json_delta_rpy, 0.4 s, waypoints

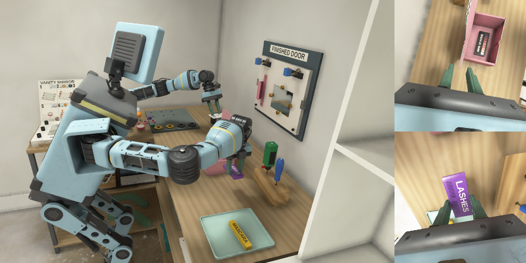R 595 -255 951, -1 0 -100, 98 18 -1, 44. L 630 187 1038, 19 -45 -87, -98 -13 -15, 29. Base. Camera 236 -1100 1549, 20 88 -43, 98 -20 4

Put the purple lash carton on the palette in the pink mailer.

{"right": {"position": {"x": -12.2, "y": 156.5, "z": -1.5}, "rotation": {"roll": 0.2, "pitch": -0.5, "yaw": -4.9}, "grip": 0.37}, "left": {"position": {"x": 0.0, "y": 0.0, "z": 1.5}, "rotation": {"roll": -0.1, "pitch": -0.1, "yaw": 0.0}}}
